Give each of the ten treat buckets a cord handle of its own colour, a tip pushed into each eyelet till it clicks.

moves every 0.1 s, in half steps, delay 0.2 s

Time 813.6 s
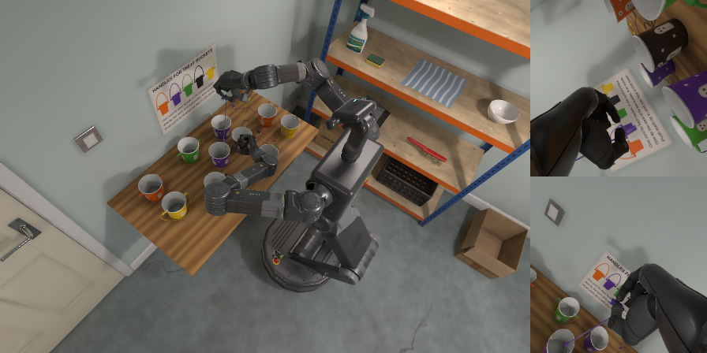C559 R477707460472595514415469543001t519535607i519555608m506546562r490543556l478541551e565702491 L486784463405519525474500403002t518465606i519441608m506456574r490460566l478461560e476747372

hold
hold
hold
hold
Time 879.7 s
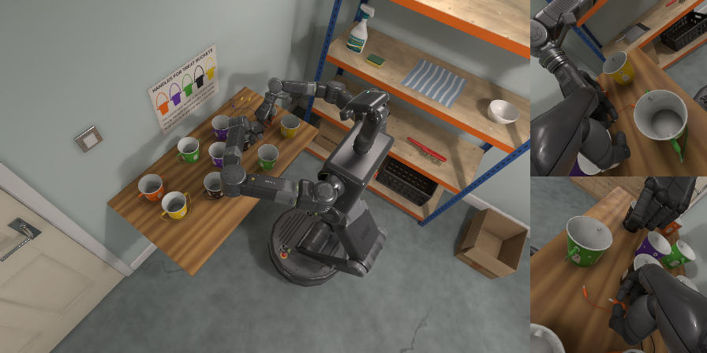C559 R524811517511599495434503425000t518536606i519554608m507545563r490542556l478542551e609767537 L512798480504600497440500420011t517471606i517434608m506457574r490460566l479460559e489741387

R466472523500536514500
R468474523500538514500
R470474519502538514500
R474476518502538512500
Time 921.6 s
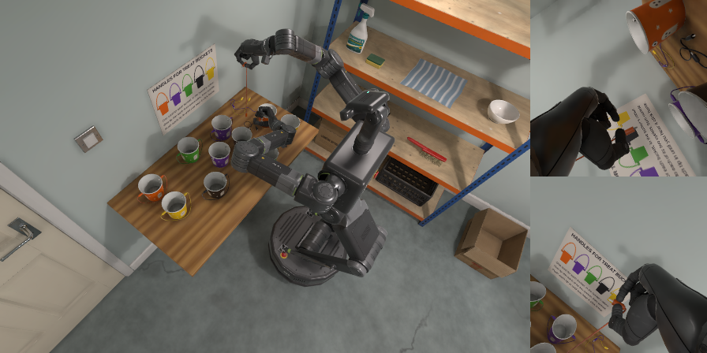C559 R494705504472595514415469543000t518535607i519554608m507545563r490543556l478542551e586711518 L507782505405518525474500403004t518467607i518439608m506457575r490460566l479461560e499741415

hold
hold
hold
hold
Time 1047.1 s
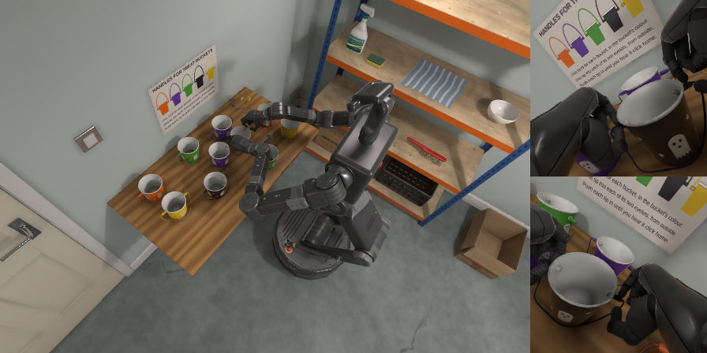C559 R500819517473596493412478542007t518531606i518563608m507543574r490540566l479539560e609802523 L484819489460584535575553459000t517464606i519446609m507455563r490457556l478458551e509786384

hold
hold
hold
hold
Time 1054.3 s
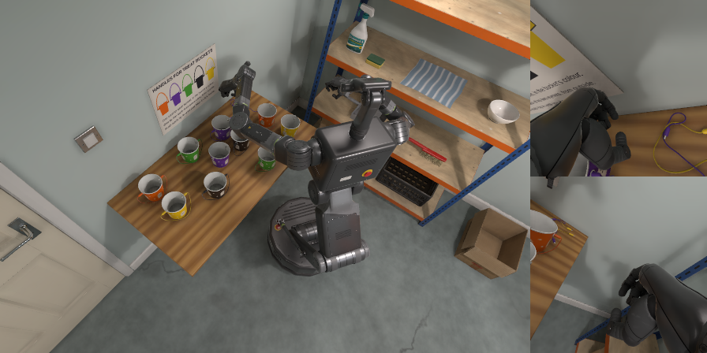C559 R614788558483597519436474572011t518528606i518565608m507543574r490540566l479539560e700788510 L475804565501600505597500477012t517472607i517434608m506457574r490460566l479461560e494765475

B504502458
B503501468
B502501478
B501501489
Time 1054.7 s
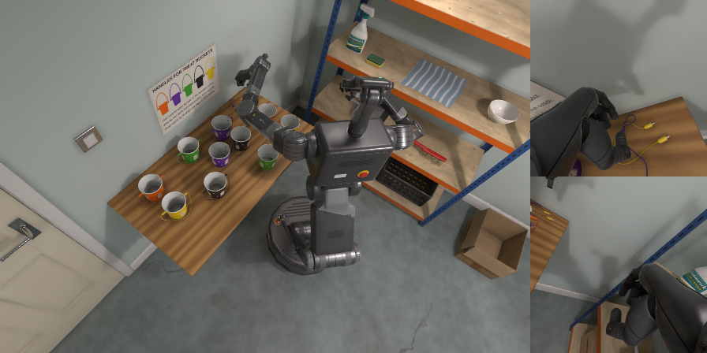C559 R631788557486597521447474581011t518528606i518565608m507543574r490540566l479539560e709788495 L495804585502600504593500463012t517472607i517434608m506457574r490460566l479461560e501765494

hold
hold
hold
hold
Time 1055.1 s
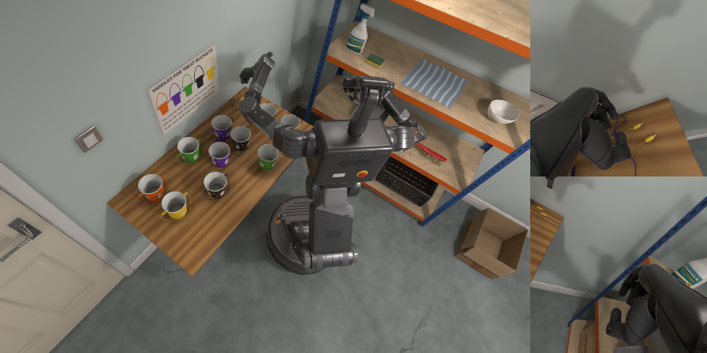C559 R635788557487597522450474582011t518528606i518565608m507543574r490540566l479539560e711788492 L499804588502600504592500461012t517472607i517434608m506457574r490460566l479461560e503765499

L502518500
L504542502500498500500
L504574502500496500500
L504592504502496500500
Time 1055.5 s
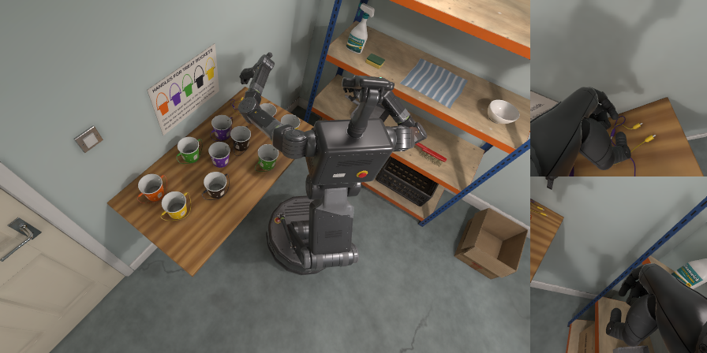C559 R635788557487597522450475582011t518528606i518565608m507543574r490540566l479539560e711788492 L499806589502600504592500461012t517472607i517434608m506457574r490460566l479461560e503766499

L506604502502496500500
L504598502
L504582500
L500562498
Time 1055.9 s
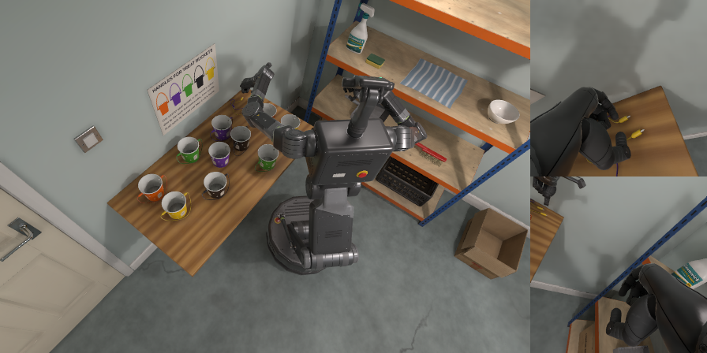C559 R635788557487597522449475582011t518528606i518565608m507543574r490540566l479539560e711788492 L500827590502600505593500463012t517472607i517434608m506457574r490460566l479461560e509775499

L500542498
L498526498
L502516498
L500510498
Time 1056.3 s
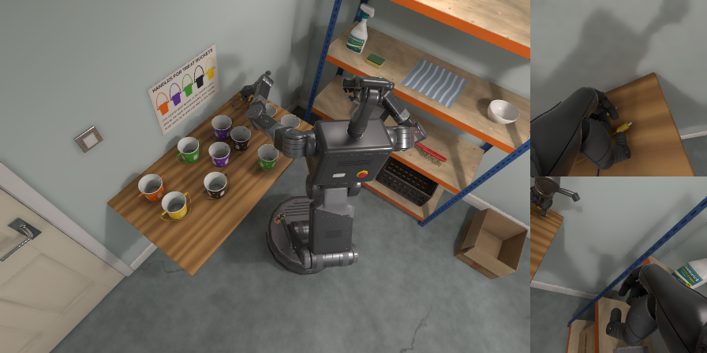C559 R635788557487597522449475582011t518528606i518565608m507543574r490540566l479539560e711788492 L500838590502600505593500463012t517472607i517434608m506457574r490460566l479461560e513778499

L500504498
hold
hold
hold
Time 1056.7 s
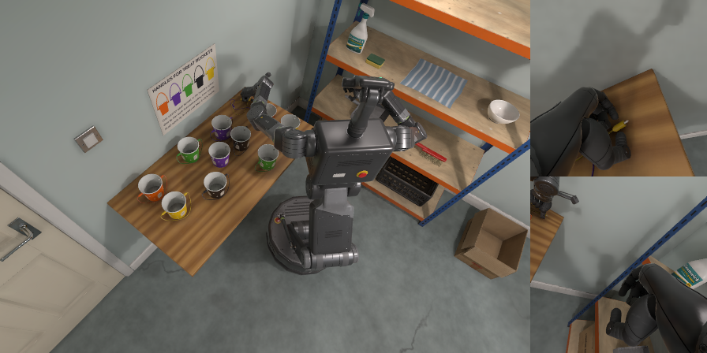C559 R635788557487597522449475582011t518528606i518565608m507543574r490540566l479539560e711788492 L500839590502600505593500463012t517472607i517434608m506457574r490460566l479461560e513779500

Lt501495500i501505500
hold
Li500505500
Lt500498500i500505500
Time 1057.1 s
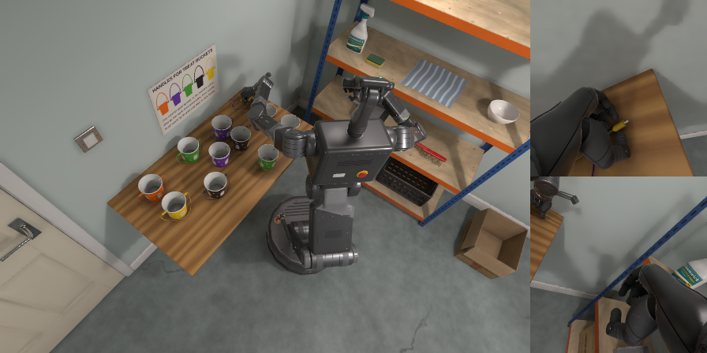C559 R635788557487597522450475582011t518528606i518565608m507543574r490540566l479539560e711788492 L500839590502600505593500463008t517470607i518436608m506457574r490460566l479461560e513779499

Li500505500
Lt500498500i501505500
Lt500497500i501505500
Lt500497500i501505500
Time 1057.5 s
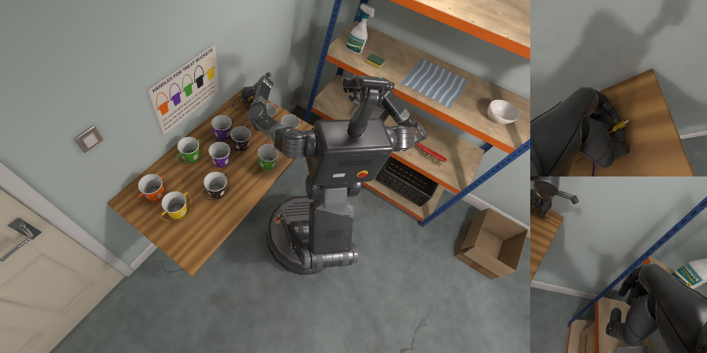C559 R635788557487597522450475582011t518528606i518565608m507543574r490540566l479539560e711788492 L500839590502600505593500463002t518467607i518442608m506457574r490460566l479461560e513779499

Lt500501499i500501499
Lt500499498i500503498m500499499r500500499l500500499
Lt500497497i500503497m501500497r500500497l500500497
Lt500496498i500504498l501500497
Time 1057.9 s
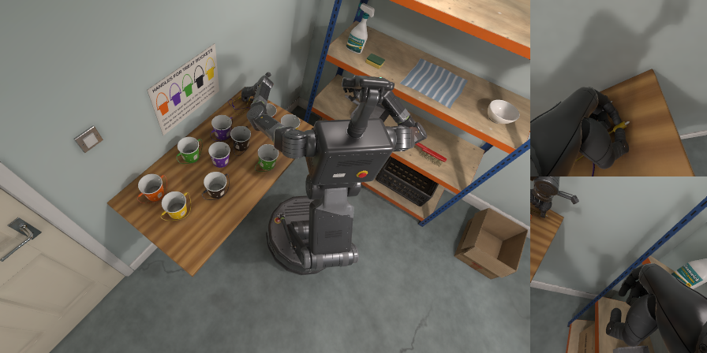C559 R635788557487597522449475582011t518528606i518565608m507543574r490540566l479539560e711788492 L500839590502600505593500463000t518466607i519445608m506457574r490460566l479461560e513779499

Li501504498m500500497r500500497
Lm500500497r500500497l501500497
Lm500500497
Lm500500497r500500497
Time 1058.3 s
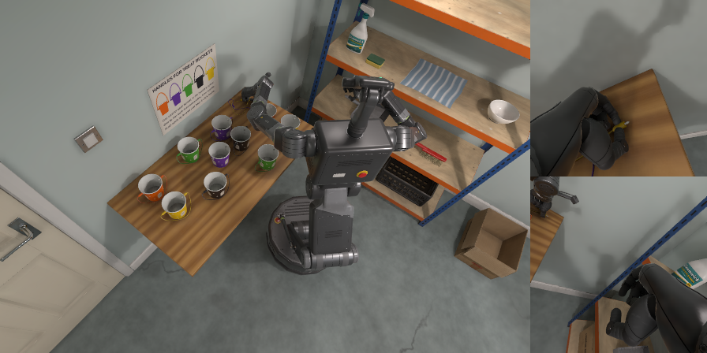C559 R635788557487597522450475582011t518528606i518565608m507543574r490540566l479539560e711788492 L500839590502600505593500463000t518465606i519445608m506457570r491460563l480461557e513779499

Lm500500497r499500497l500499498
Lt501495498i501505497m500499498r499499498
L500496498t501491496i501509495
L500494498t502487494i503513492m500499499r500499499l500499499
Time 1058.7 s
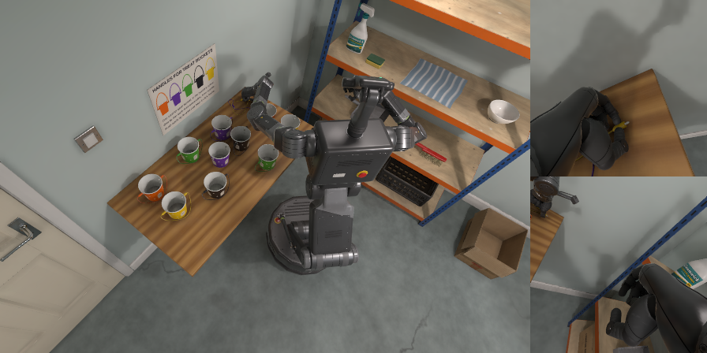C559 R635788557487597522449475582011t518528606i518565608m507543574r490540566l479539560e711788492 L500839590502600505593500463000t518465606i519445608m507457566r490460559l479460554e513779499

L500490498i503513492m500499498r500499498
L500486500t502486493i503514491l500499499
L500482500m500500498r500499498l500499499
L500478498m500500499r500499499l500499499e490486502
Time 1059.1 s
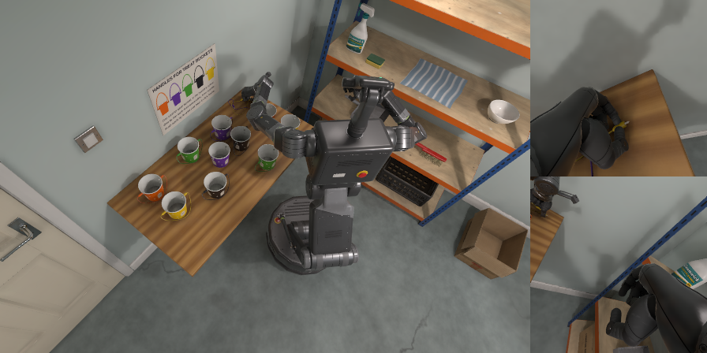C559 R635788557487597522449475582011t518528606i518565608m507543574r490540566l479539560e711788492 L500838590502600505593500463000t518464606i519446608m507455564r490459557l478459552e513778499

L500474496
L500472496500502500500
L500466496500506500500
L500462492502510502500
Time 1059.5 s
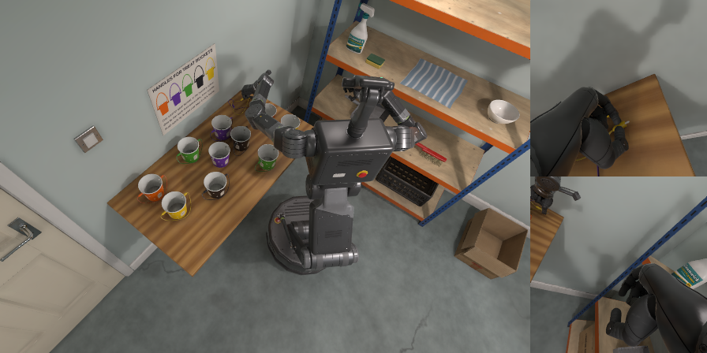C559 R635788557487597522449475582011t518528606i518565608m507543574r490540566l479539560e711788492 L500834590502600505593500463000t518463606i519446608m507455563r490458557l478458551e511777499

L500456490502512502500r500499499
L496454486504514502500
L496450486504516502500
L496450484504518502500
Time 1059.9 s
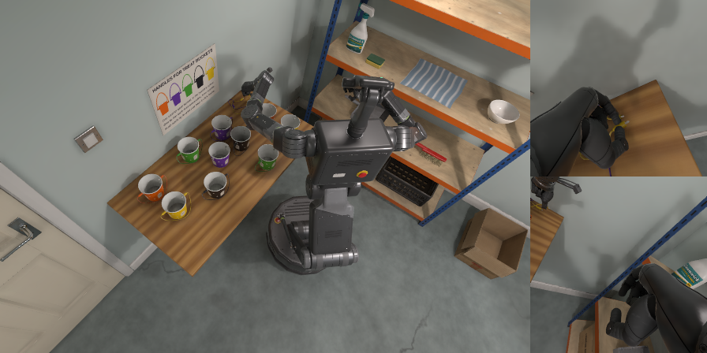C559 R635788557487597522449475582011t518528606i518565608m507543574r490540566l479539560e711788492 L500827589501600506590502457000t518463606i519446608m507455563r490457556l478458551e506775497

L498450484502518502500
L498452484502518502500
L498454484504520502500t501488494i503514490
L496454484504520502500
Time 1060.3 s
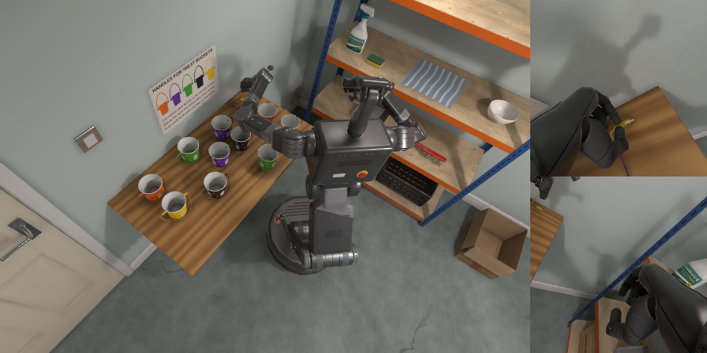C559 R635788557487597522449475582011t518528606i518565608m507543574r490540566l479539560e711788492 L499817586500600508584504447000t518463606i519446608m507455563r490457556l478458551e499773492

L496456484504520502500
L496456486504520502500
L498458486504520504500e470480477
L498458484504520504500
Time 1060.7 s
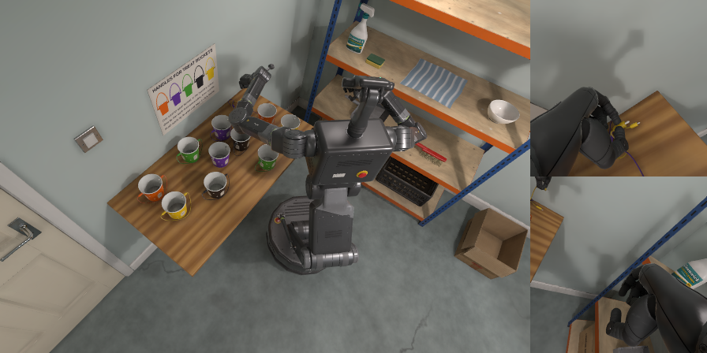C559 R635788557487597522449475582011t518528606i518565608m507543574r490540566l479539560e711788492 L499809583500599511576507436000t518463606i519446608m507455563r490457556l478458551e492771487

L498458484504520504500
L498458484504522502500
L498458484504522502500
L496458484504520502500
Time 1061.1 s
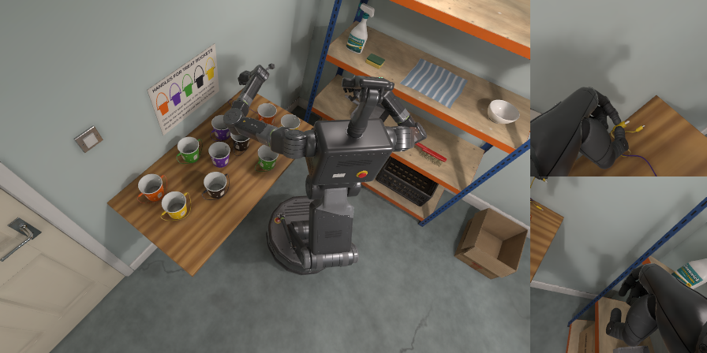C559 R635788557487597522449475582011t518528606i518565608m507543574r490540566l479539560e711788492 L498801581499599514566511426000t518464606i519446608m507455563r490457556l478458551e486768482

L496458484504520502500
L498460486504518502500
L500466488504516502500
L500472488502514502500
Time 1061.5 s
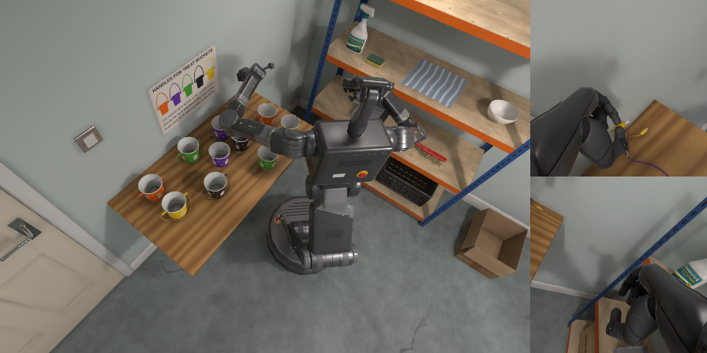C559 R634788557487597522449475582011t518528606i518565608m507543574r490540566l479539560e711788492 L497793578500599517555514418000t518464606i519446608m507455563r490457556l478458551e482765478

L498478492502510502500
L498484494502506500500
hold
L502496496500502500500
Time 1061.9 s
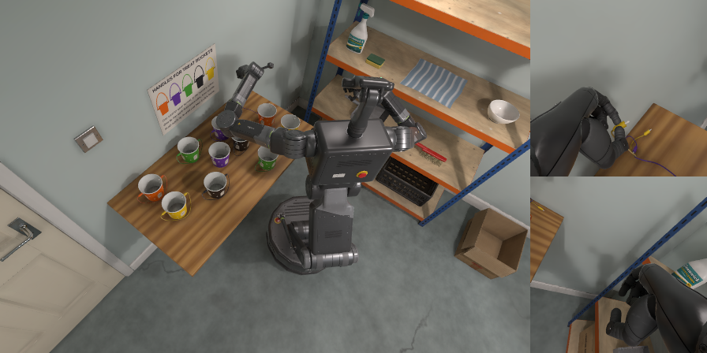C559 R634788557487597522449475582011t518528606i518565608m507543574r490540566l479539560e711788492 L497788576500598519548517414000t518464606i519446608m507455563r490457556l478458551e479763474

L502498498i503515489
hold
hold
hold
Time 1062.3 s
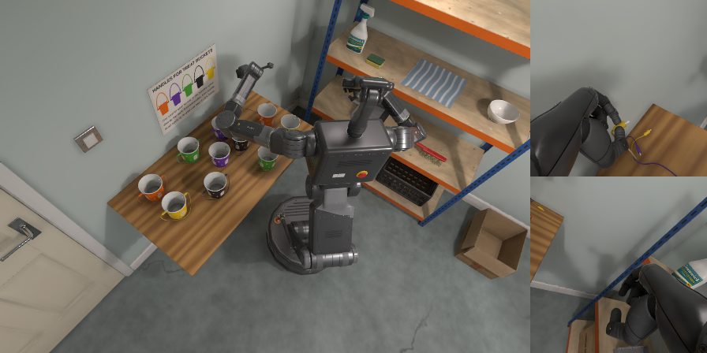C559 R634788557487597522449475582011t518528606i518565608m507543574r490540566l479539560e711788492 L497788576500598519547517413000t518464606i519446608m507455563r490457556l478458551e479763474

hold
hold
hold
hold
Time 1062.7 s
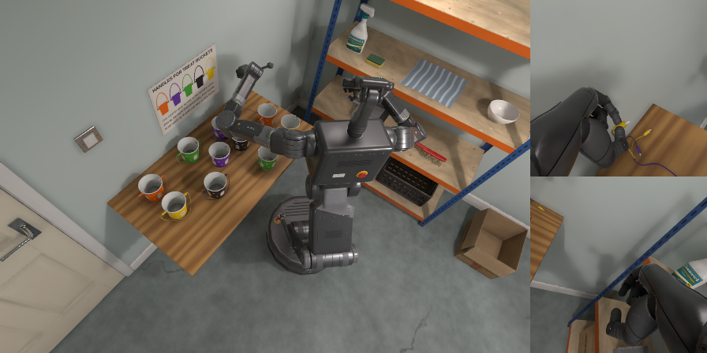C559 R634788557487597522449475582011t518528606i518565608m507543574r490540566l479539560e711788492 L497788576500598519547517413000t518464606i519446608m507455563r490457556l478458551e479763474

hold
hold
hold
hold
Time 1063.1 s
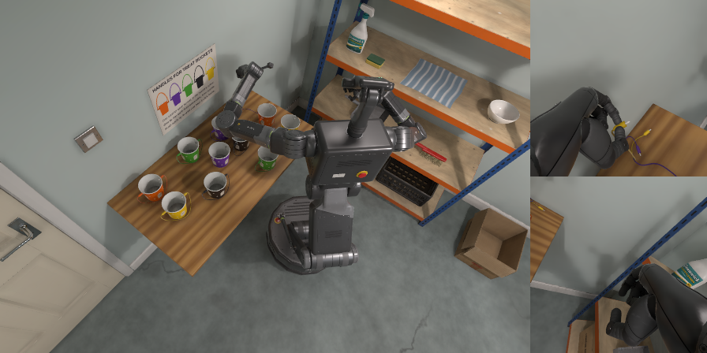C559 R634788557487597522449475582011t518528606i518565608m507543574r490540566l479539560e711788492 L497788576500598519547517413000t518464606i519446608m507455563r490457556l478458551e479763474

hold
hold
hold
hold
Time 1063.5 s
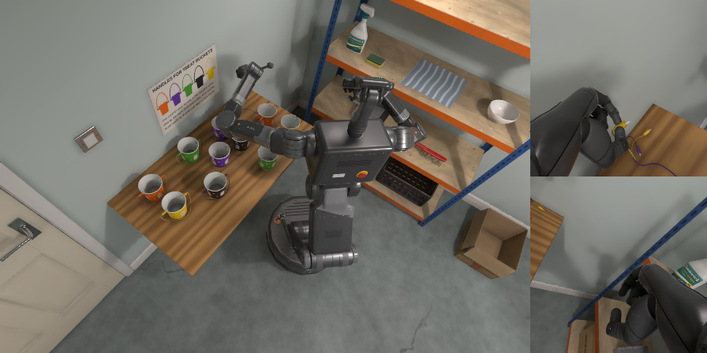C559 R634788557487597522449475582011t518528606i518565608m507543574r490540566l479539560e711788492 L497788576500598519547516413000t518464606i519446608m507455563r490457556l478458551e479763474

hold
L502494498
L504492496502504500500
L504488496502508502500
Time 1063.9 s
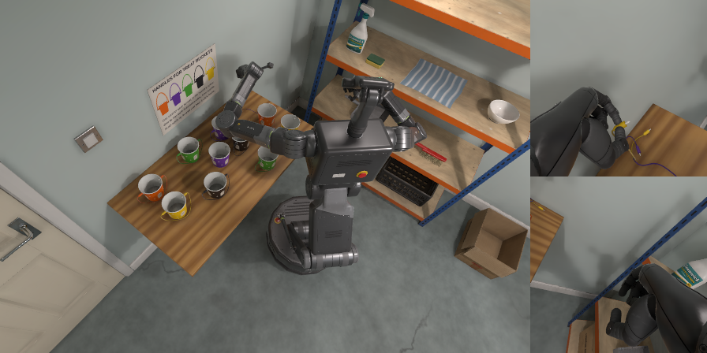C559 R634788557487597522449475582011t518528606i518565608m507543574r490540566l479539560e711788492 L497788576500598519547516413000t519464606i519446608m507455563r490457556l478458551e479763474

L504486496502510502500
L506480496502512502500
L508478494504516502500
L510476494504518502500t500488494i503515488
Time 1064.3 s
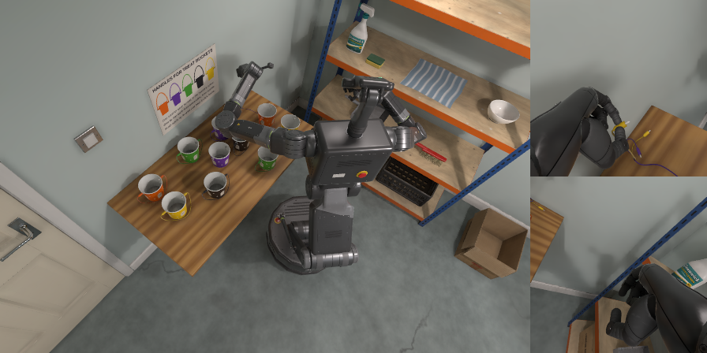C559 R634788557487597522449475582011t518528606i518565608m507543574r490540566l479539560e711788492 L497786576500598520542518411000t519464606i519446608m507455563r490457556l478458551e478762473

L510474494504518504500
L510474494504518504500
L510474494504520502500
L510474494504520502500
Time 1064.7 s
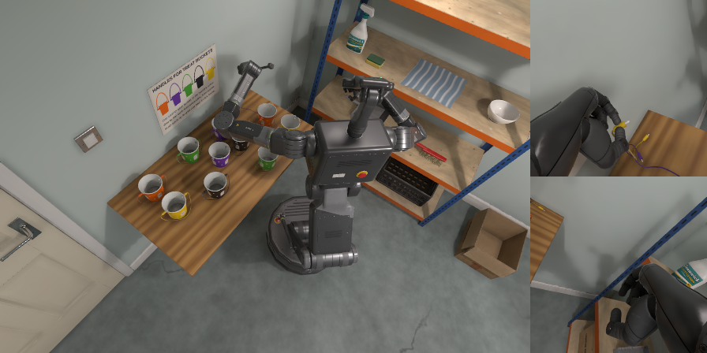C559 R634788557487597522449475582011t518528606i518565608m507543574r490540566l479539560e711788492 L499782575500598522531521407000t518464606i519446608m507455563r490457556l478458551e477761471

L510472494504520502500
L508474494504518502500
L506474494504518502500
L506476494504520504500e494486492
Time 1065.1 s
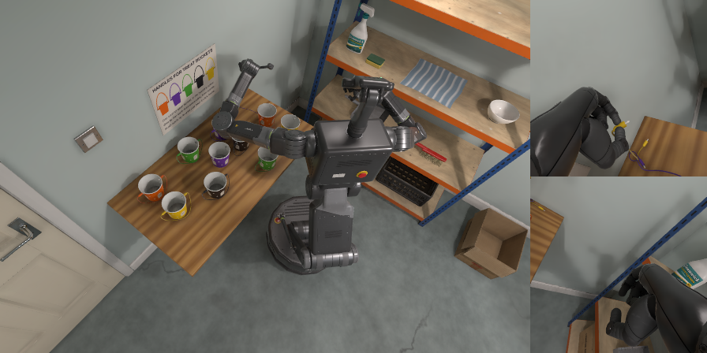C559 R634788557487597522449475582011t518528606i518565608m507543574r490540566l479539560e711788492 L501777574502597524517524404000t518464606i519446608m507455563r490457556l478458551e476759469

L504476496504520504500e494486492
L504476496504520502500
L502474496504520502500
L502474496504520502500
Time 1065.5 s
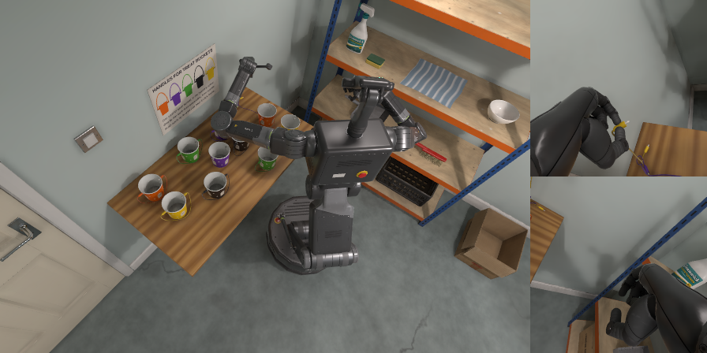C559 R634788557487597522449475582011t518528606i518565608m507543574r490540566l479539560e711788492 L502773574503596527504526404000t518464606i519446608m507455563r490457556l478458551e475757468

L502474496504520504500
L504476496504520504500
L504478496504518502500
L502480498504516502500
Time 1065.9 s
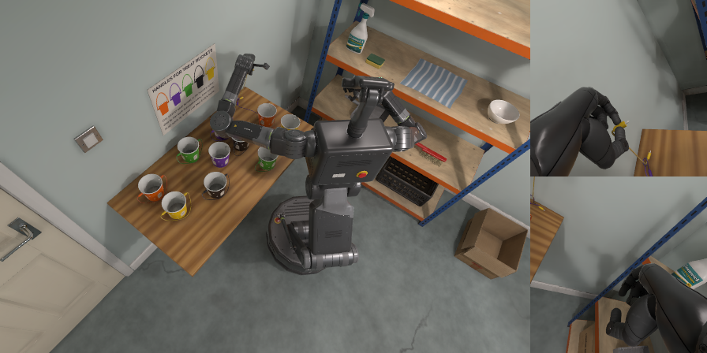C559 R634788557487597522449475582011t518528606i518565608m507543574r490540566l479539560e711788492 L502768574505596529490529405000t518464606i519446608m507455563r490457556l478458551e474756467

L502482498504514502500
L502486498502510502500
L502492498500506500500
L502494498
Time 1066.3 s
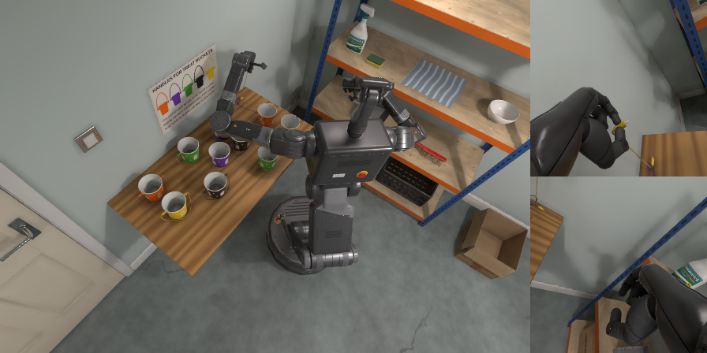C559 R634788557487597522449475582011t518528606i518565608m507543574r490540566l479539560e711788492 L502765573507595530480531407000t518464606i519446608m507455563r490457556l478458551e474755467

hold
hold
hold
hold
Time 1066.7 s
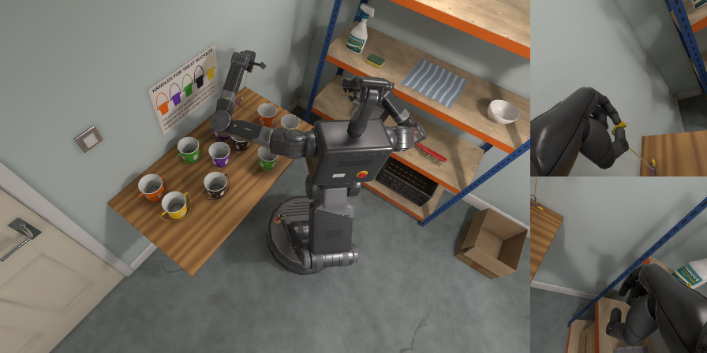C559 R634788557487597522449475582011t518528606i518565608m507543574r490540566l479539560e711788492 L502764573508595530478531407000t518464606i519446608m507455563r490457556l478458551e474755467

hold
L504498498
hold
hold
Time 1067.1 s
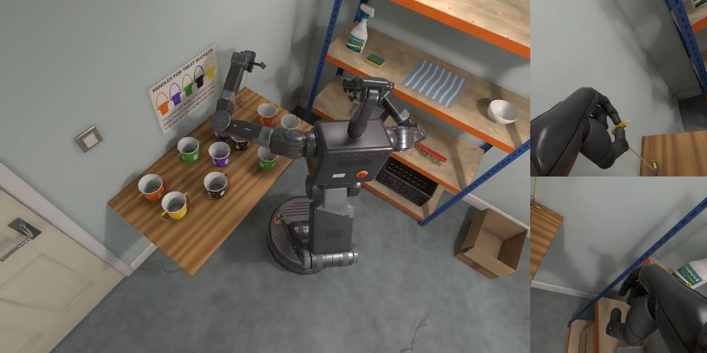C559 R634788557487597522449475582011t518528606i518565608m507543574r490540566l479539560e711788492 L502764573508595530478531407000t518464606i519446608m507455563r490457556l478458551e474755467

hold
hold
hold
hold
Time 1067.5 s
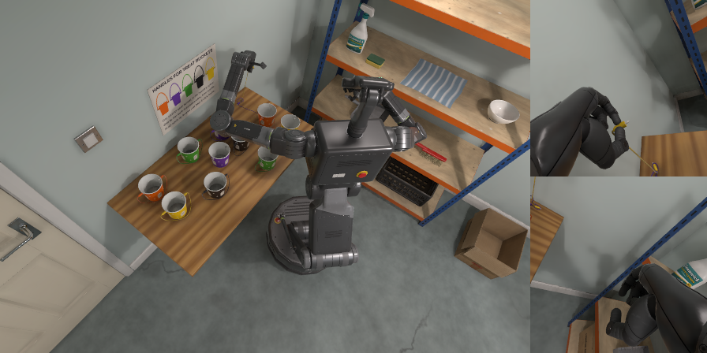C559 R634788557487597522449475582011t518528606i518565608m507543574r490540566l479539560e711788492 L503764573508595530478531407000t518464606i519446608m507455563r490457556l478458551e474755467

hold
hold
hold
hold
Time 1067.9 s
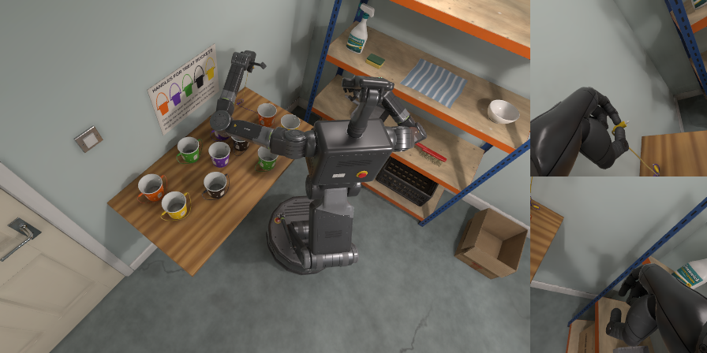C559 R634788557487597522449475582011t518528606i518565608m507543574r490540566l479539560e711788492 L503764573508595530478531407000t518464606i519446608m507455563r490457556l478458551e474755467

hold
hold
hold
hold
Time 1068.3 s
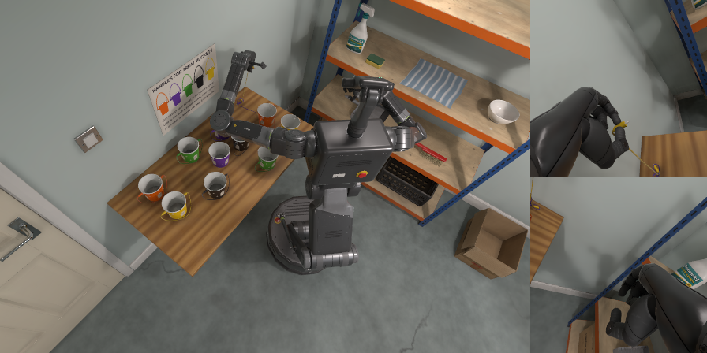C559 R634788557487597522449475582011t518528606i518565608m507543574r490540566l479539560e711788492 L503764573508595530478531407000t518464606i519446608m507455563r490457556l478458551e474755467

hold
hold
hold
hold
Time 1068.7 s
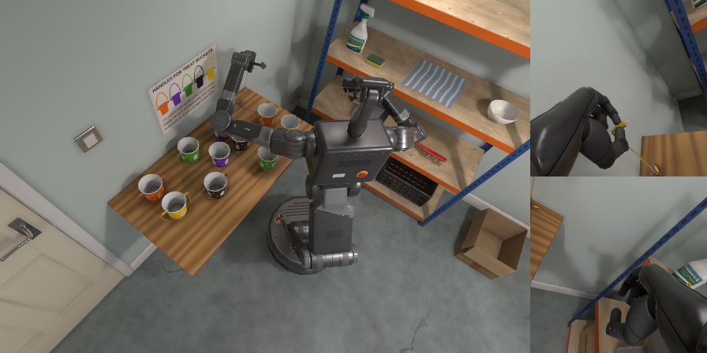C559 R634788557487597522449475582011t518528606i518565608m507543574r490540566l479539560e711788492 L503764573508595530478531407000t518464606i519446608m507455563r490457556l478458551e474755467

hold
hold
hold
Lt499488495
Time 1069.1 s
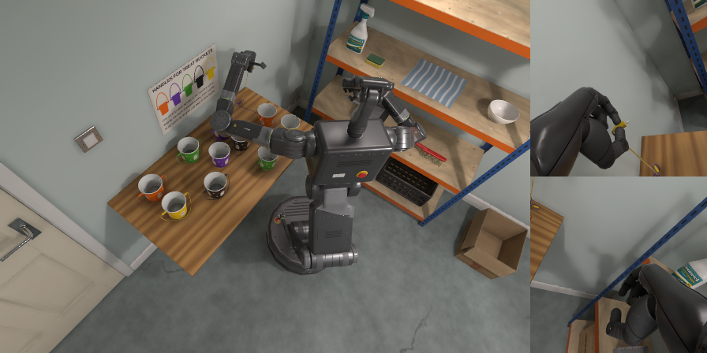C559 R634788557487597522449475582011t518528606i518565608m507543574r490540566l479539560e711788492 L503764573508595530478531407000t518464606i519446608m507455563r490457556l478458551e474755467

hold
hold
hold
hold
